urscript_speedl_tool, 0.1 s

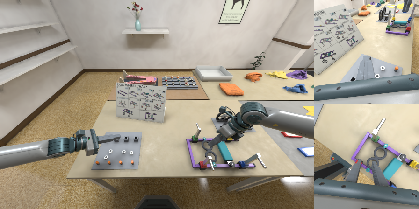R 310 548 276, -20 98 3, 88 17 44, 36. L -234 569 328, 72 50 48, 56 0 -83, 0. Base. Head 0 43. Camera 710, 0 68 73, 100 0 0

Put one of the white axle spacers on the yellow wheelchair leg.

speedl(in_tool([0.183, -0.161, 0.123, 0.19, 0.20, -0.59]), a=5) # right
rq_move(182) # right
speedl(in_tool([0.000, 0.000, 0.000, 0.00, 0.00, 0.00]), a=5) # left
rq_move(255) # left
set_base([0.000, 0.000, 0.00])
set_head([0.00, 0.00])
